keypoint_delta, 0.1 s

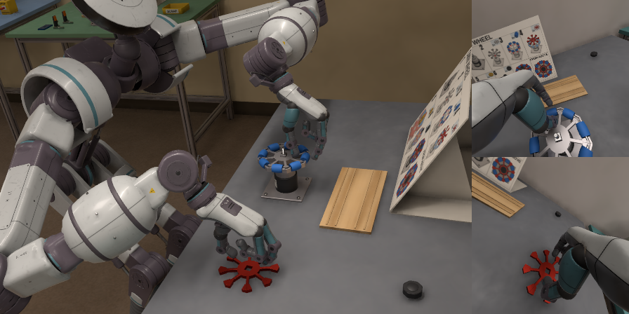R -73 783 900, 1 100 -1, 90 -2 -44, 35, tips 23 20 140, 23 96 141, 8 55 93. L 86 697 1181, -13 97 -22, -96 -7 28, 15, tips 20 -33 153, 23 -81 155, 9 -56 79. Camera 815, -6 50 86, 99 13 0

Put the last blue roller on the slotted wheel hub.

R500500500504500498496500502t500500500i500500500m500500500 L500485500495499502504500500t501501500i500500500m500501501
